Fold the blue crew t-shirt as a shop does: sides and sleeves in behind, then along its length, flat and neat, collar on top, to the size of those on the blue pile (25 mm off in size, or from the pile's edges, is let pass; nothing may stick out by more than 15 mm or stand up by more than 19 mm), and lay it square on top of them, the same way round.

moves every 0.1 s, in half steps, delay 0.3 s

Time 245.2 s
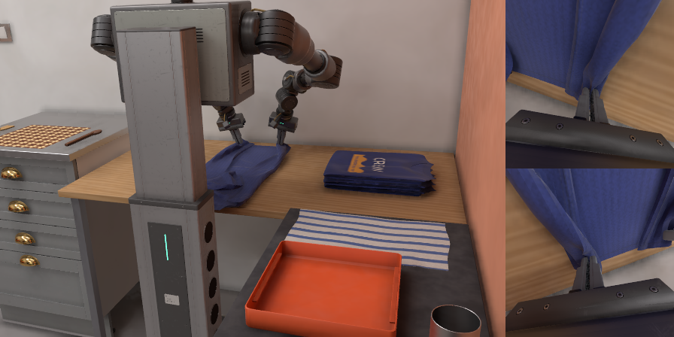C520 R523652751489592537406478527003e560570674 L481657769530592524408521534004e409568725

R476474504504500509500
R474478505502500510500
R473488508501500508500
R473496508502500505500
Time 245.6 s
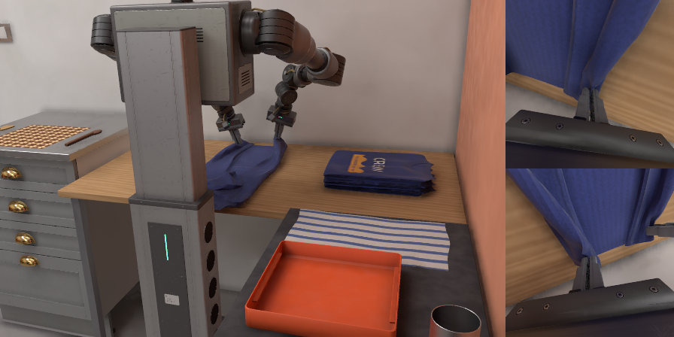C520 R519645752483591539408472527003e562568673 L480657769530592524408521534004e409568725

R471506508
R473510508501500502500e481502511
R483516505
R495518504
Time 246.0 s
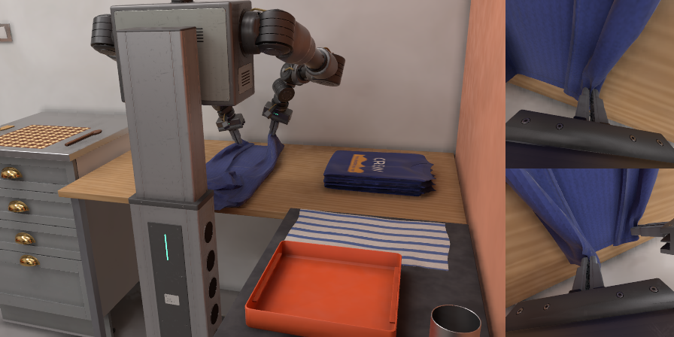C520 R514643753479589540409467526003e561568674 L480657769530592524408521534004e409568725

R506524499499500498500
R518526496499500494500
R526528495498500490500
R530528493497500488500
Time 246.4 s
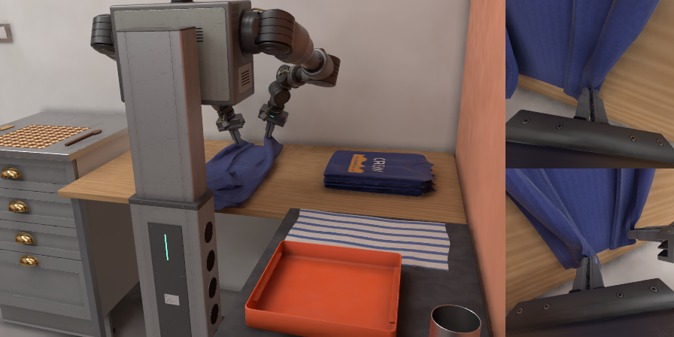C520 R511646754479589540410466526003e558569675 L480657769530592524408521534004e409568725

R530524493497500488500
R531522491497500488500
R529520492495500489500
R527516492496500491500
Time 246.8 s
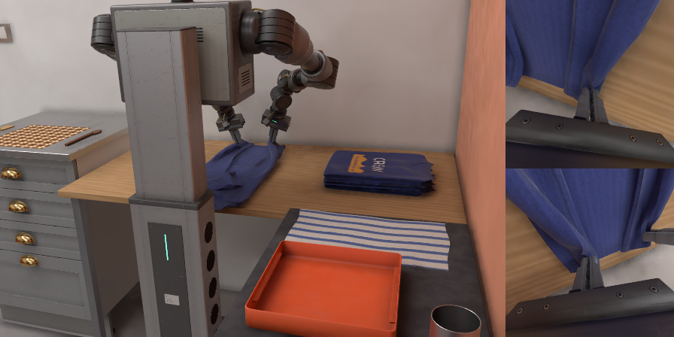C520 R515652753484591539408472527003e557570675 L480657769530592524408521534004e409568725

R520510496499500492500
R515508495499500494500
hold
R504502498
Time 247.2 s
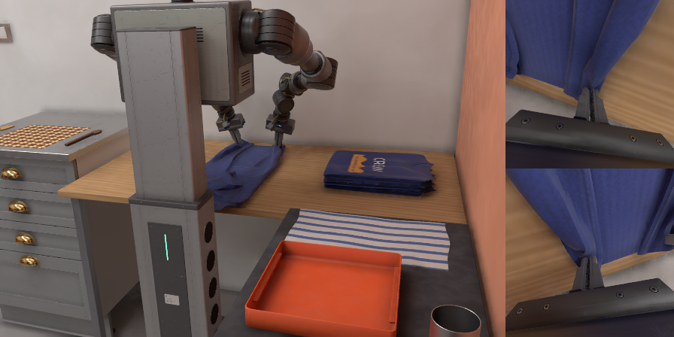C520 R521656752491593536406480527003e556571675 L480657769530592524408521534004e409568725

hold
hold
R502500499499500498500 L496502500502500504500
R505502498498500496500 L494502501503500507500
R508502499498500495500 L493502503502500510500
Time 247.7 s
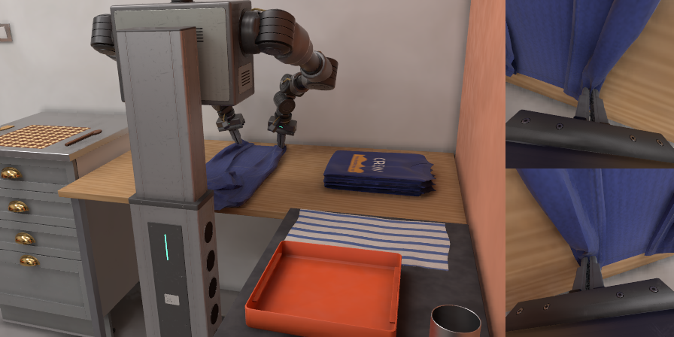C520 R523657751493593536405483527003e556571675 L480657769530592524408521534004e409568725

R508502499498500496511 L493502503502500510510
L496502502502500505500
R501502497499500498500
R499500498
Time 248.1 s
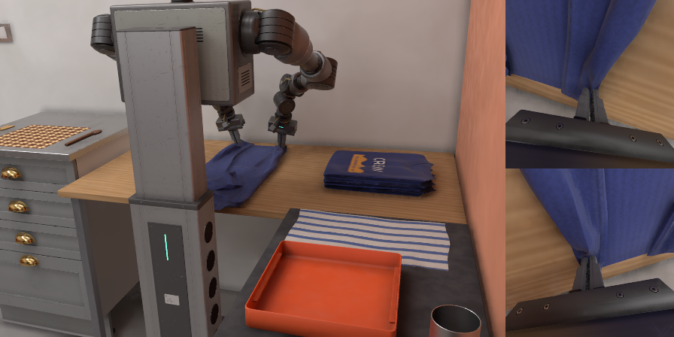C520 R524658751495593535405485527003e556571675 L479658769526593525407517534004e411568725

R500498500500500500515 L497498499500500500514
hold
R500500500 L500500500
hold
